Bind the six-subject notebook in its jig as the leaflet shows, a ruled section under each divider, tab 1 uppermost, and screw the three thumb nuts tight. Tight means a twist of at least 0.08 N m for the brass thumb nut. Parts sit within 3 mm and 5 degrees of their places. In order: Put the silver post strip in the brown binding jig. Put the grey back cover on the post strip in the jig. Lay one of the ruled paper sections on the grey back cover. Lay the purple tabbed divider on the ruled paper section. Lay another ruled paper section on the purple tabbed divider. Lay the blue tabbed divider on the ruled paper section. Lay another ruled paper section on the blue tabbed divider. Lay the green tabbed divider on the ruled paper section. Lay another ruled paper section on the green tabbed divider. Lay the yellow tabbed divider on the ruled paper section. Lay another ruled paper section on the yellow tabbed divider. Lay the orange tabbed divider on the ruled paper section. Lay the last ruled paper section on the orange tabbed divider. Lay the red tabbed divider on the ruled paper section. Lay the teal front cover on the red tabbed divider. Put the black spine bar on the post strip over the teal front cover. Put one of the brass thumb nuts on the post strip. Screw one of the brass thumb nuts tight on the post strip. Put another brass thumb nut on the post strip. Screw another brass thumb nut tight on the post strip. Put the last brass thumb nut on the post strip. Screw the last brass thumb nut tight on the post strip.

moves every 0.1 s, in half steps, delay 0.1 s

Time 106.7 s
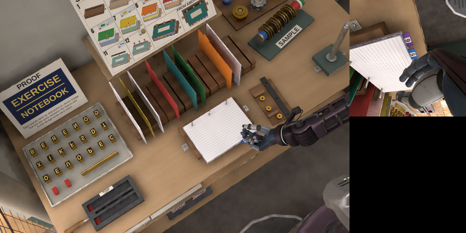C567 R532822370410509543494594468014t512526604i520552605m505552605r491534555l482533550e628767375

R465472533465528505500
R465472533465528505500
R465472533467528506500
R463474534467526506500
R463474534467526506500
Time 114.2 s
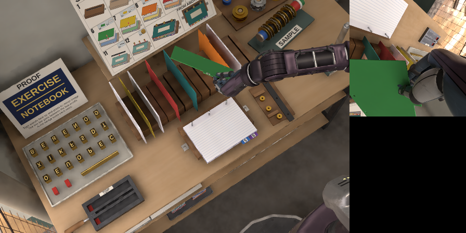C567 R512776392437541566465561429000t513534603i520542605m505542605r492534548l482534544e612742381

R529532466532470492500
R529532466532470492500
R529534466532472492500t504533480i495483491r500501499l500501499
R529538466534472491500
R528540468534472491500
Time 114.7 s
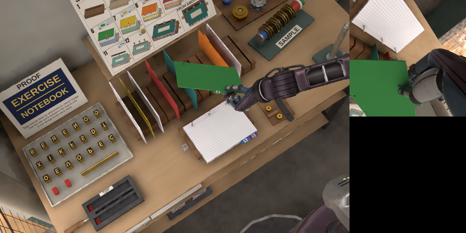C567 R519783384425529559485580442000t512534603i520542605m505542605r492535548l482535543e618745380

R528540468532472492500
R528544468532472492500
R529550466532470492500
R526564469529472492500e516522495
R525576470528474493500
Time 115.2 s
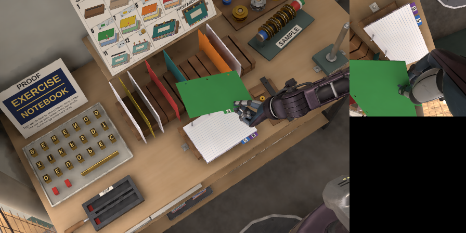C567 R526793377414520547502593464000t512534603i520542605m505542605r492535547l482535543e624750378

R520586477523480494500
R517590479521482494500
R515590483518486496500
R515586483515486496500
R510566487510490497500
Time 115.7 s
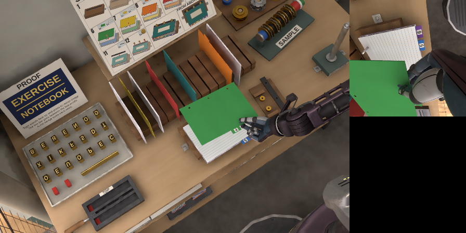C567 R530812371408517535511598483000t512534603i520542605m505542605r492535547l482535543e625759378

R505546493
R499522496
R499510498
hold
hold
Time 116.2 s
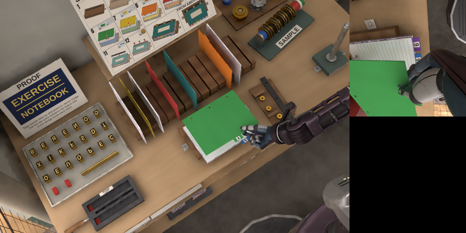C567 R532823369406516531513598488000t512534603i520542605m505542605r492535547l482535543e624765377

hold
R500512500494498499500
R502524499489496499500
R502530499
R500522497494498499500
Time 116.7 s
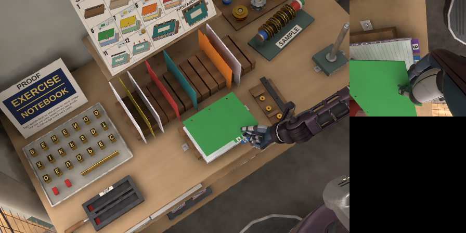C567 R532825370406518530514598485000t512534603i520542605m505542605r492535547l482535543e624765377

R499512498499494498500
R499506498500492500500
R499502498500502500500
R499502498500514497500
R499498498498510494500
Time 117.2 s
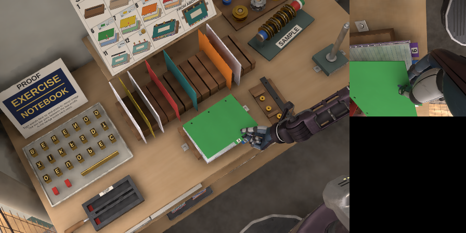C567 R532828370406519528514597483000t512534603i520542605m505542605r492535547l482535543e624766377

R497498500497498492500
R497506500495494494500
R497516500495496497500
R499524498495500497500
R499524498496500498500
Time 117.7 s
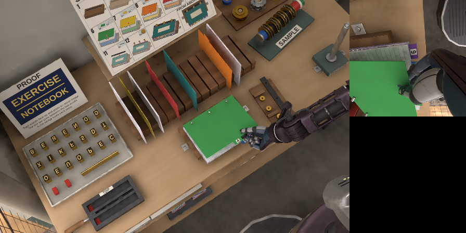C567 R532830370407524528518596480000t512534603i520542605m505542605r492535547l482535543e622765378

R499516498
R499508498499500498500
hold
hold
hold
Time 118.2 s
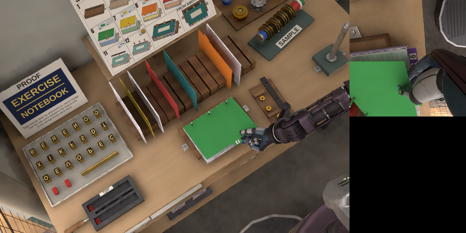C567 R532833370407526528520596478000t512534603i520542605m505543605r492535547l482535543e620766378

R499498498t501518492i498491496m499491495
R499496498t500499500i500499500m500499500
R499494498t500498500i500502500m500502500
R499494498t500497500i499505501m501504500
R500494497t500494500i500510500m500509500r500500501l500500501
R502494493t501493500i500510499m500508500r500499505l501497503
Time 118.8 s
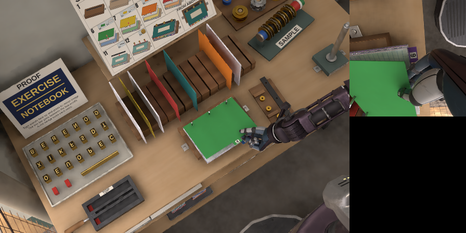C567 R531832370407526528520596478002t512531604i520545606m505546605r492535547l482535543e620766378

R509498485t501496500i500506499r500499504l500499503
R518502478l500498505
R526502472t500501501r500500502
R526494472l500499503
R517478476i500499500r500500502
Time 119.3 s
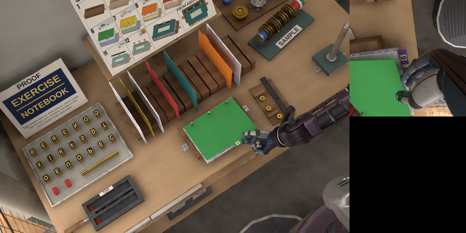C567 R535832366407526528520596478014t513526604i520553605m505553605r492534552l482533548e623766377

R508462488498502501500r500500502l501500501
R499458508491510502500l501500501
R493464526481518505500r500500502
R490470542474526506500
R489472547472528507500
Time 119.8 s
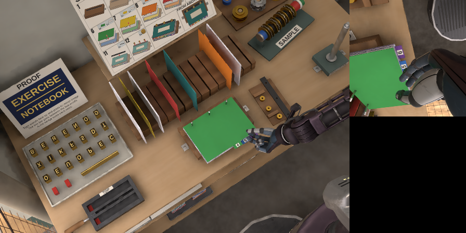C567 R537825366409526531517594472013t513527605i520552605m505553605r492534554l482532550e627763376

R489472550471530508500
R487474548471530508500
R487474548469530506500
R487474548469530506500
R487474548469532506500
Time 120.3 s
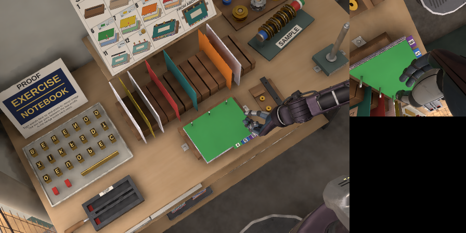C567 R534819378416530546502585448013t513527605i520552605m505553605r492534555l482532550e628758376

R487474548469532506500
R487472548469530506500
R487472548471530508500
R487472548471530508500
R487474548471530505500
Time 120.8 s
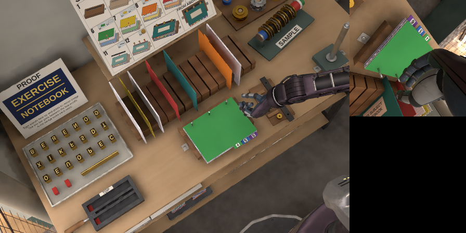C567 R532813392428540558480567429013t513527605i520552605m505553605r492534555l482532550e627755377

R489472550471530505500e485486507
R487472551469532506500e488486507
R489474550471532508500
R487474548471532508500
R489472550469530506500
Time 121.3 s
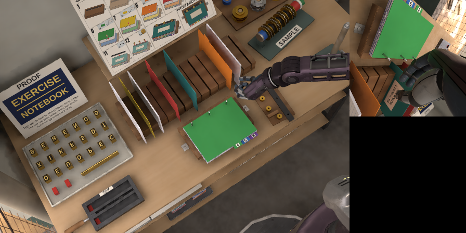C567 R530807404441551563458547422013t513527605i520552605m505553605r492534555l482532550e624752378

R489472550469530506500
R489474550469530506500
R489476550472532507500
R487478551472532507500
R487484551472530507500
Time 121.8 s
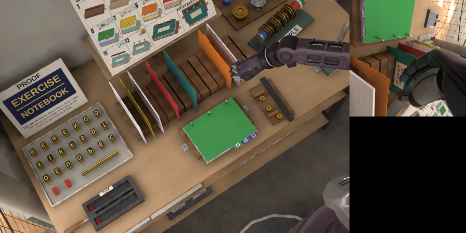C567 R527802416454564562437525426013t513527605i520552605m505553605r492534555l482532550e619752380

R487490551469530506500
R489498550469530506500
R490506549472530507500e465506507
R490518546475528507500
R493536533482520504500
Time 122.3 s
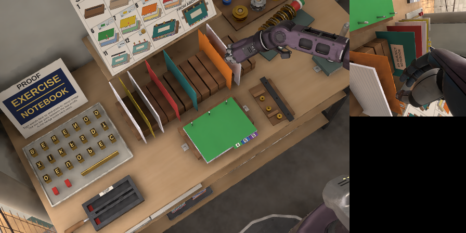C567 R525802428464576554420505440013t513527605i520552605m505553605r492534555l482532550e611753382

R495552517491512502500
R498558501497504500500
R500554497
R500534497
hold
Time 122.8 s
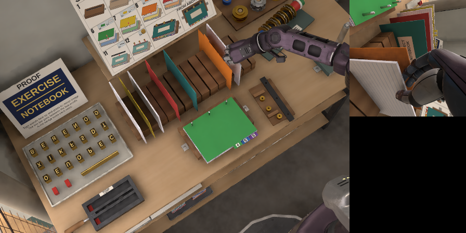C567 R525813432467579551416500446013t513527605i520552605m505553605r492534555l482532550e606760382

hold
hold
Rt500506500i500496501m500495500
hold
Rt500506500i500495500m500495500
Rt500506500i499493500m500495500
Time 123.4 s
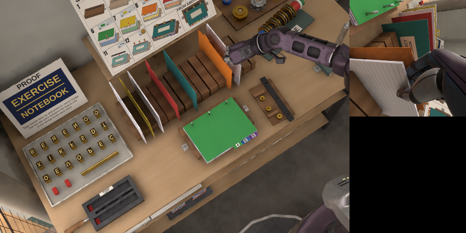C567 R525814432467579552416500446006t513530605i520550606m505549605r492534555l482532550e606761382

Ri500493500m500495500
Rt500503499i499497499m500499499
Rt502518492i498492496m500494496r500500499l500500499
Rt504532483i496486493m499488492r500500497l500500498
Rt506538475i495480489m498483489
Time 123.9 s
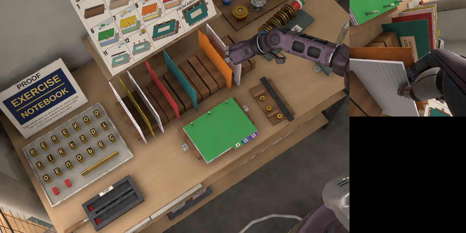C567 R525814432467579552416500446000t513533605i520546606m505546605r492534555l482532550e606761382

Rt506536476l501500498
Rm498482489r500500498l501500498
R500496497r500500498
R500492497r500500498l500500498
R500486497
R499470496r499500498l500500498
R499448496e510470500
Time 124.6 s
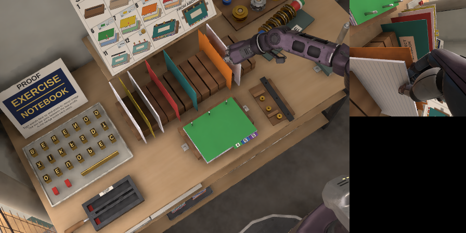C567 R525813432467579552416500446000t513536604i520546606m505546605r492534550l483533546e606761382

R499418496e513456500
R500394497t506535477r500501498l500501499e511444501
R500382497e507440499
R500376497e506442498
R499378496e502446496
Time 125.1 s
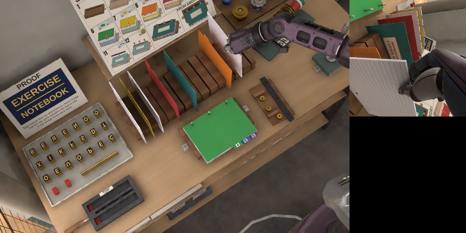C567 R525795432467579552416500446000t512536604i520546606m505546605r492534548l482533544e608750382

R499378498e496448495
R500398490507496499500e499454496
R503428475516488498500
R505464458525482496500
R507486451532476495500
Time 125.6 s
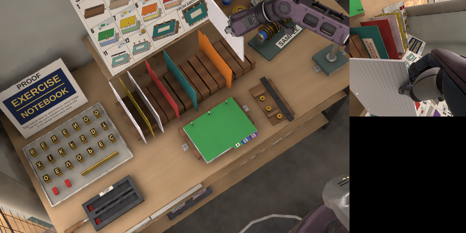C567 R525771430466577554418503444000t512536604i520546606m505546605r492535548l482534544e609739381

R506500449535474495500
R506506449533474494500
R504508451533474494500
R506508449533474494500
R507508451535474495500
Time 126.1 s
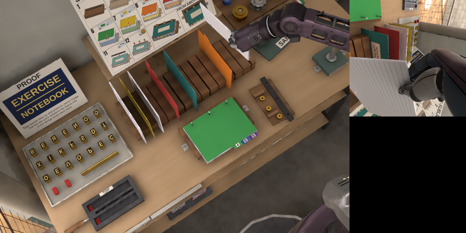C567 R526769420457563565431523432000t512536604i520546606m505546605r492535548l482534544e618739379

R507510451535476495500
R507514451533476494500
R507516451533474494500
R505520452533474494500e524502491
R505522452533474494500
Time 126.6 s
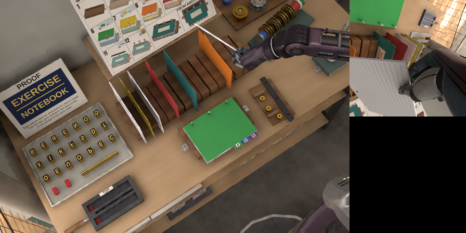C567 R527772409446546570446546429000t512536604i520546606m505546605r492535548l482534544e625740377

R505524452533474494500
R507526451533474494500
R505528452533474494500
R507532454536474494500
R507534454536474494500
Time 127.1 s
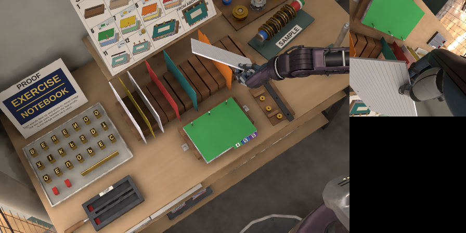C567 R528777399433530568464566435000t512536604i520546606m505546605r492535548l482534544e629742376

R507534454535474495500
R505536452533476494500
R505538452533476494500
R507542454533474494500
R507544454533474494500
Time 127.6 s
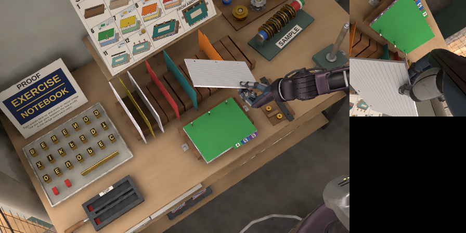C567 R529784389422517561478583449000t512536604i520546606m505546605r492535548l482534544e632746375

R507548454535474495500
R504552453535474495500
R505560458533476494500
R505572461529478495500
R504582466525482496500t505535478i495479489r500501499l500501499
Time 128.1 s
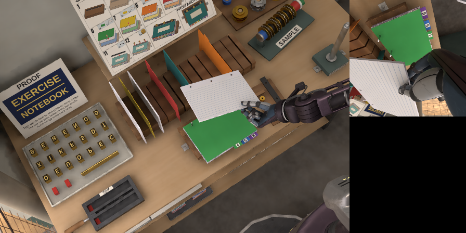C567 R531797378411505545491596472000t512536604i520546606m505546605r492535548l482534544e632752375

R503588472522484498500
R503588475520486497500
R503586478518486496500
R502572480513490497500e483538501
R501552489507494499500
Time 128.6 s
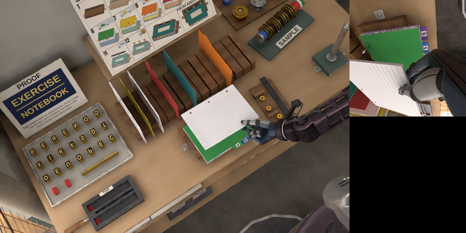C567 R531815371406501534496599487000t512535604i520545605m505546605r492535547l482535543e628764376

R499530493
R500514497
hold
hold
hold
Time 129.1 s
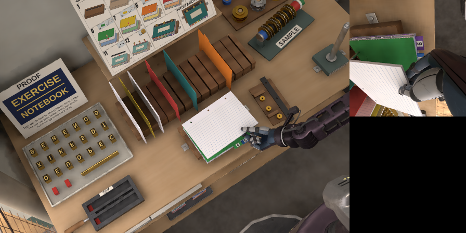C567 R532824369405500531497600492000t512535604i520545605m505546605r492535547l482535543e626768376

hold
hold
R497500500
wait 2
Rt507536477i495481490r500501500l500501500
hold
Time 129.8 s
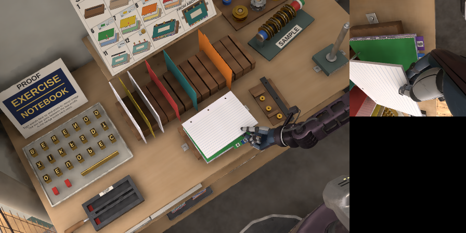C567 R532824370405500531498600492000t512535604i520545605m505546605r492535547l482535543e626768376

hold
R500510500497502505500
R502520499492506509500
R502526499491506507500
R500520497495502504500
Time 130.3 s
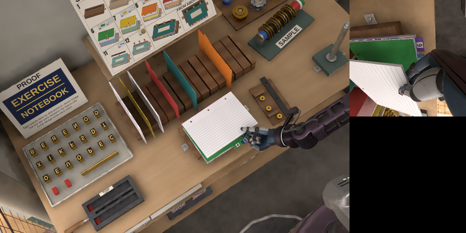C567 R532826370405499532495599490000t512535604i520545605m505546605r492536547l482535543e627770375

R500512500500494503500
R499506498500490503500
R499502498500502500500
R498500497500516497500
R498496497499512496500
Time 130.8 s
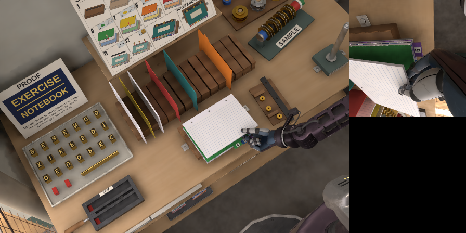C567 R532829370405497531493599487000t512535604i520545605m505546605r492536547l482536543e627772374

R499496498495500494500
R498504501494492492500
R498514501492496493500
R497514500
hold
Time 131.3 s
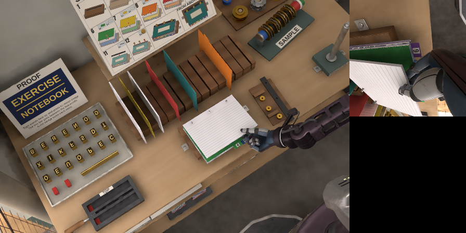C567 R532829370406502534497599484000t512535604i520545605m505546605r492536547l482536543e625770376

hold
hold
Rt503520491i497490495m500491495
R499498498t500501500i500499500m500499500
R499496498t500498500i500502500m500502500
R499494498t500497500i501504500m499504500
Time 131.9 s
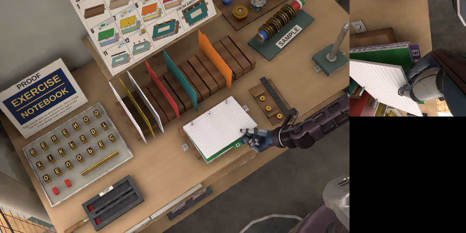C567 R532831370406504534498598483001t512533605i520546606m505546605r492536547l482536543e625771376

R500492497t500493499i500507500m500507500r500500501l500500501
R503494495i500507499m500507500r500497503l501498503
R510498487t501495500i500504500r500499504l501498505
R518504478t501499500i500501500m500501500r500498504l500499503
R525502470i500499500r500501504l500500501
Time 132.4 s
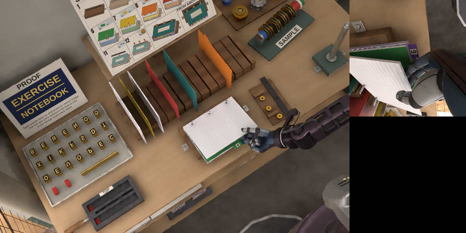C567 R533830369406504534498598483016t512526604i520554605m505555605r492534550l482534546e626770375

R524494469i500498500r500499504l500500501
R517476476m500498500
R504462486497500500500r500500502
R483460498490506500500r500500501l500500501
R460470504481514502500l500500501
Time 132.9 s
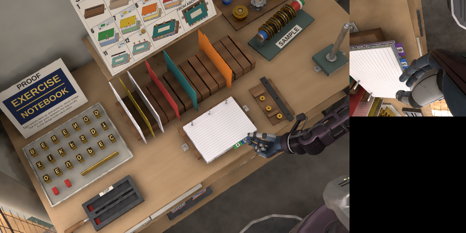C567 R537826364406504534498598481013t513527604i520552606m505553605r492534555l482534548e630769374

R441476509472522504500l500500501
R432478511468526505500l500499502
R430474512467526506500
R430474512467526506500
R430474512467526506500e435488518
